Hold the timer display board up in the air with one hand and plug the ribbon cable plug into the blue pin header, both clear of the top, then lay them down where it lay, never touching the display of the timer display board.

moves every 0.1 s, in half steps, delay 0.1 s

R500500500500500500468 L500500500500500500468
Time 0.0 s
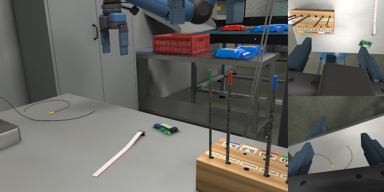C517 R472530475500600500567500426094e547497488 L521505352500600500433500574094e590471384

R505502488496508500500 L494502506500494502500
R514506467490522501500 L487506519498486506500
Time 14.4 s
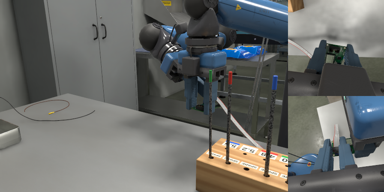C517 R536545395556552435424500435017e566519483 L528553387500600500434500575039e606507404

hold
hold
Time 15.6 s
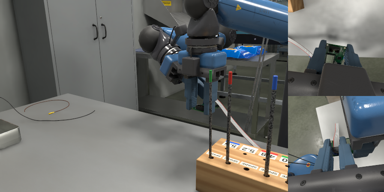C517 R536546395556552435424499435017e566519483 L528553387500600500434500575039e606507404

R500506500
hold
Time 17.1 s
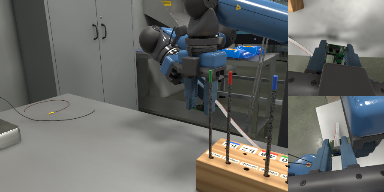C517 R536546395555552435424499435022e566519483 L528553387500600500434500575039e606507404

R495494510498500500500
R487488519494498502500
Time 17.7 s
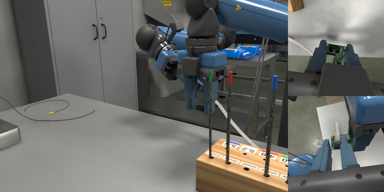C517 R533544400554547430428483433022e568519486 L528553387500600500434500575039e606507404

R497504508458486529500
R495506508458486529500
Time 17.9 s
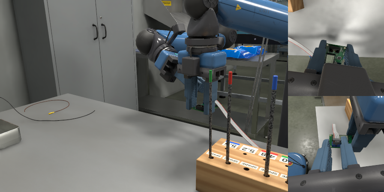C517 R532544401553541426434465433022e569520487 L528553387500600500434500575039e606507404

R492508507458486529516
R492510503458486527500
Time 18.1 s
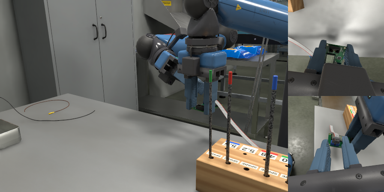C517 R532545402553536423441452436030e569520488 L528553387500600500434500575039e606507404

R492512503460486527508
R494514502460488529500
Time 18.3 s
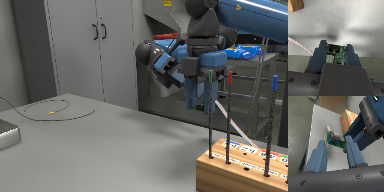C517 R530546402554528421452432444044e568519487 L528553387500600500434500575039e606507404

R494514502458488529500
R496512502458486529500
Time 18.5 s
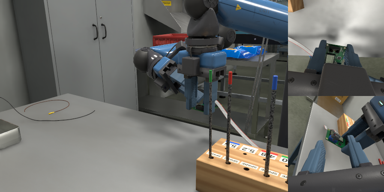C517 R530548403555521419463420454046e566519486 L528553387500600500434500575039e606507404

R498508500458486529500
R502506498460486529500
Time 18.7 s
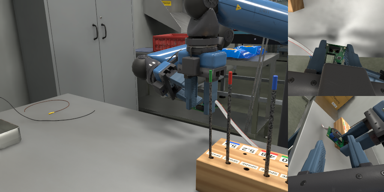C517 R529549403558514419474410466046e563518485 L528553387500600500434500575039e606507404

R504506496460486529500
R509506489460488527500
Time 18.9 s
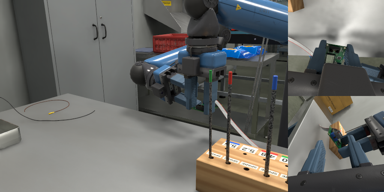C517 R529550403560509420483404476046e561518484 L528553387500600500434500575039e606507404

R517504483466488524500
R526502472479492515500
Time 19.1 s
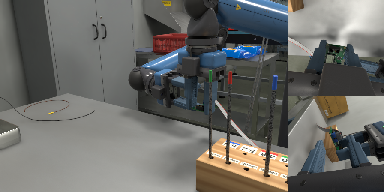C517 R531551401564502423496400494046e557517481 L528553387500600500434500575039e606507404

R532500466
R524500474
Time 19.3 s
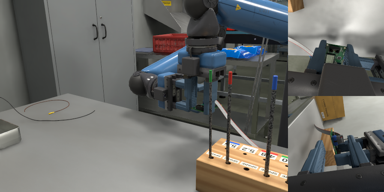C517 R533551399565500424500400500046e557516480 L528553387500600500434500575039e606507404

R513500485
R506500494
